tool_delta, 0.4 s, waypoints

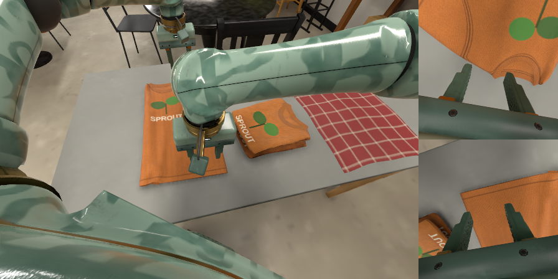R -10 349 179, -1 100 0, -99 -1 -16, 50. L -100 348 536, 1 100 1, -98 1 -17, 50. Base. Camera 456, 0 84 54, 100 0 0

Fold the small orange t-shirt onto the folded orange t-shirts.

R493508591500501495500 L489487592500499496500 B500500500
